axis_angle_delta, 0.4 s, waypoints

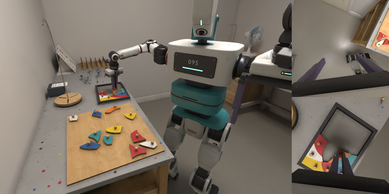R 101 -643 57, -2 -14 -99, -99 12 0, 12. L 409 318 310, 0 0 -100, 0 -100 0, 128. Base. Camera 850 295 573, -69 -57 -46, -63 78 -2

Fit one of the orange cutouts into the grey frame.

right position: -0.1 0.2 -1.2; rotation: -0.20 -0.71 0.67 0.3; gripper: 0.0
left position: 0.0 0.0 0.0
base: 0.0 0.0 0.0
